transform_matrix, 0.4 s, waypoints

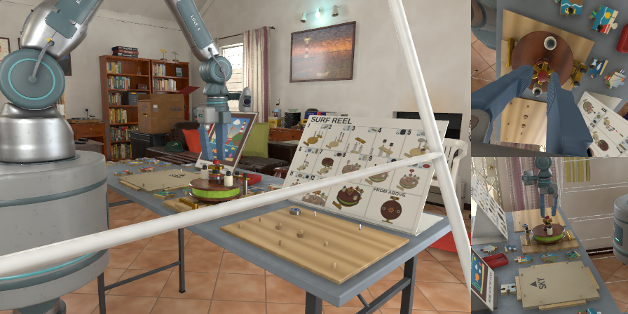R 497 -41 948, 6 1 -100, 100 8 6, 30. Base. Camera -56 -884 1111, 58 80 -16, 81 -59 1
matrix: -0.079 0.995 0.057 0.497 0.997 0.078 0.010 -0.041 0.006 0.057 -0.998 0.948; gripper: 0.030
base: 0.000 0.000 0.000

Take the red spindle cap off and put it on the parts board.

matrix: -0.078 0.995 0.060 0.494 0.997 0.078 0.008 -0.042 0.003 0.061 -0.998 0.934
